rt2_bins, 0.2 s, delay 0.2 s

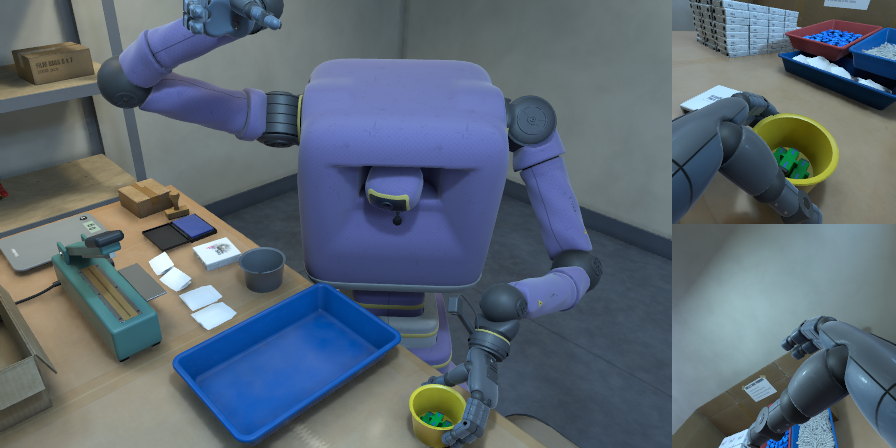R 467 -246 576, 87 48 -12, 49 -87 12, 83, tips 17 -11 104, 26 92 107, 7 92 107. L 614 55 33, 21 -69 -69, -96 -29 0, 83, tips 16 15 102, 26 -89 106, 7 -89 106. Camera 1204 -74 704, -86 -5 -50, -6 100 0

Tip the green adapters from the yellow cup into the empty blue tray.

0 128 128 128 128 128 128 0 128 128 128 128 128 128 128 128 128 128 128 128 128 128 128 20 129 128 128 128 123 129 128 121 129
